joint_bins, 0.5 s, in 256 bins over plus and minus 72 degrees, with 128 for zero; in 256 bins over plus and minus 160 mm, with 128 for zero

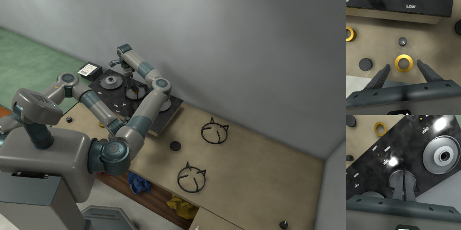R joints 88 22 -81 69 -96 96 117, 740 -151 1013, 0 -1 -100, 94 33 0, 5. L joints 89 -17 -105 112 -109 85 -58, 355 -199 907, 24 -5 -97, -18 -98 0, 96. Torso joints 739. Base. Camera -449 -463 2116, 66 2 -75, 7 -100 4

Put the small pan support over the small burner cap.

128 128 128 127 128 128 127 0 128 128 128 128 127 128 128 192 128 128 128 128
